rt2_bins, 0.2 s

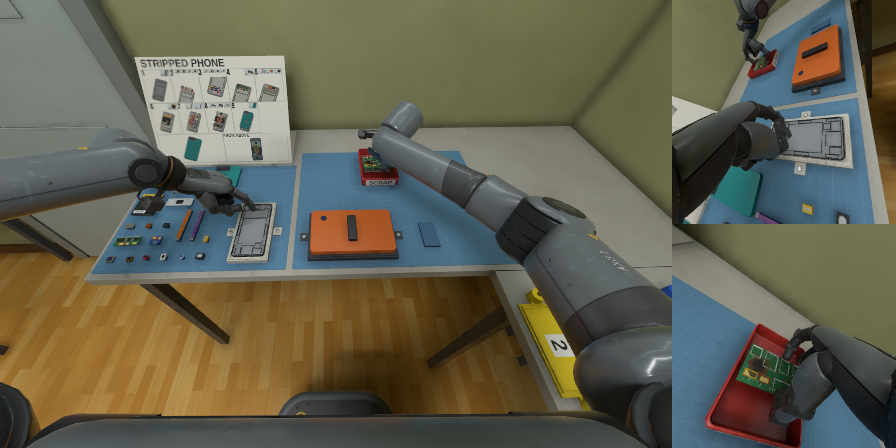R 771 -148 835, 0 2 -100, 99 -13 0, 27, tips 16 17 108, 27 76 109, 6 45 64, -14 43 56. L 512 255 886, -4 5 -100, -60 80 6, 0, tips 35 -77 95, 30 -110 121, 6 -40 65, -13 -38 59. Base. Head 0 52. Camera 126 0 1339, 62 0 -78, -1 -100 0

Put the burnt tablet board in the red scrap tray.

0 128 128 118 128 128 128 223 128 128 128 128 128 128 128 128 128 128 128 128 128 128 128 128 128 128 255 128 128 128 128 128 128 128 128 128 128 128 128 128 128 128 128 128
